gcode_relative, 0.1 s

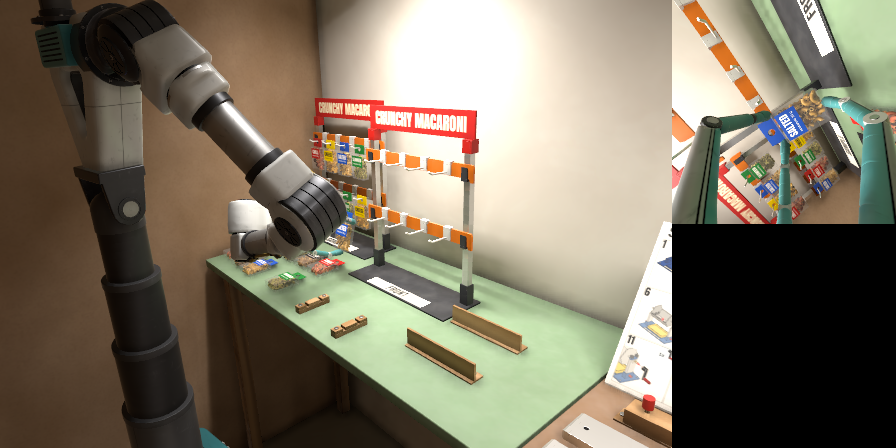R 503 -172 156, 94 -16 -31, 0 89 -46, 75, tips 0 -29 200, 62 35 200, -26 17 200. Base. Camera -374 -1014 572, 67 67 -32, 69 -72 -6

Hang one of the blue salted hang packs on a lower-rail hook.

G91 G1 X0.6 Y-1.1 Z-0.1 A0.0 B0.0 C0.0 S60.0
